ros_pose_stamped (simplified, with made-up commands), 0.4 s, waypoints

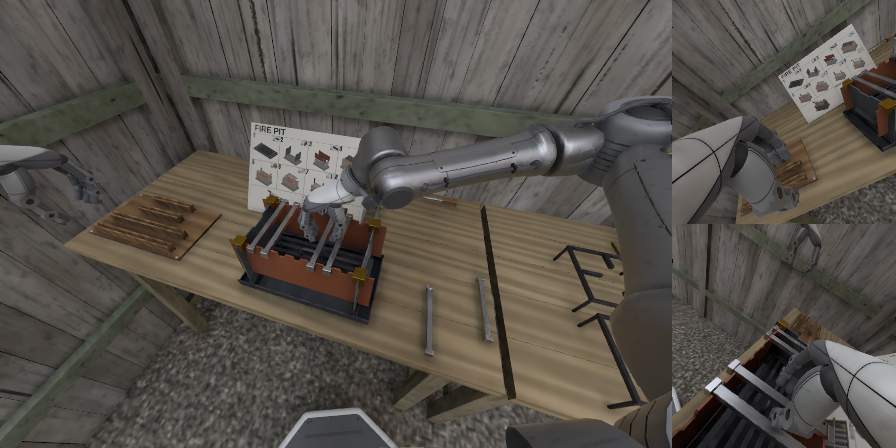R 504 1 175, -10 2 -99, 29 96 -1, 30, tips 15 28 134, 25 75 136, 7 74 136, -11 75 131. L 497 454 299, 0 0 -100, -97 26 0, 40, tips 14 -23 134, 25 -78 135, 7 -79 136, -11 -79 131. Base. Camera 135 -3 599, 69 -5 -72, -7 -100 0
right_pose: {position: {x: 0.5042, y: 0.0015, z: 0.1753}, orientation: {x: -0.149, y: -0.987, z: -0.003, w: 0.053}}
right_gripper: {position: 0.0301}
right_thumb: {thumb_x: 0.0149, thumb_y: 0.0281, thumb_z: 0.1338}
right_index: {index_x: 0.0250, index_y: 0.0745, index_z: 0.1355}
right_middle: {middle_x: 0.0066, middle_y: 0.0742, middle_z: 0.1356}
right_ring: {ring_x: -0.0113, ring_y: 0.0747, ring_z: 0.1312}
left_pose: {position: {x: 0.4974, y: 0.4535, z: 0.2990}, orientation: {x: 0.609, y: -0.793, z: 0.000, w: 0.002}}
left_gripper: {position: 0.0396}
left_thumb: {thumb_x: 0.0140, thumb_y: -0.0229, thumb_z: 0.1341}
left_index: {index_x: 0.0251, index_y: -0.0783, index_z: 0.1351}
left_middle: {middle_x: 0.0069, middle_y: -0.0790, middle_z: 0.1356}
left_ring: {ring_x: -0.0110, ring_y: -0.0790, ring_z: 0.1310}
base: {forward: 0.0000, left: 0.0000, turn_left: 0.000}

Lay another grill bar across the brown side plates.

right_pose: {position: {x: 0.5045, y: 0.0003, z: 0.1928}, orientation: {x: -0.149, y: -0.987, z: -0.003, w: 0.053}}
right_gripper: {position: 0.0343}
right_thumb: {thumb_x: 0.0139, thumb_y: 0.0241, thumb_z: 0.1342}
right_index: {index_x: 0.0251, index_y: 0.0747, index_z: 0.1355}
right_middle: {middle_x: 0.0065, middle_y: 0.0745, middle_z: 0.1357}
right_ring: {ring_x: -0.0113, ring_y: 0.0756, ring_z: 0.1312}
left_pose: {position: {x: 0.4976, y: 0.4531, z: 0.2991}, orientation: {x: 0.609, y: -0.793, z: 0.000, w: 0.002}}
left_gripper: {position: 0.0395}
left_thumb: {thumb_x: 0.0143, thumb_y: -0.0227, thumb_z: 0.1341}
left_index: {index_x: 0.0252, index_y: -0.0776, index_z: 0.1352}
left_middle: {middle_x: 0.0068, middle_y: -0.0791, middle_z: 0.1356}
left_ring: {ring_x: -0.0110, ring_y: -0.0783, ring_z: 0.1312}
